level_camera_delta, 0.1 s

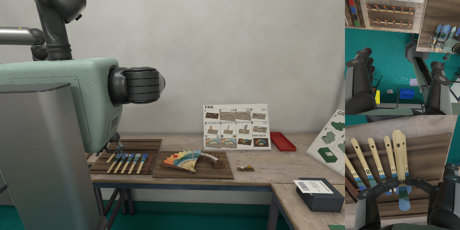R -366 560 959, -2 100 1, -99 -2 13, 9, tips 0 -15 129, 23 92 138, 0 12 130, -23 89 139. L -660 216 996, 0 100 -1, 100 0 -10, 126, tips 0 76 145, 23 -74 147, 0 -74 147, -23 -74 147. Base. Camera 632, -2 33 94, 100 5 0

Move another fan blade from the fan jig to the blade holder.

R458516504501496500491t500502499i500500500m500497498r500500500 L500500500500500500500 B500500500
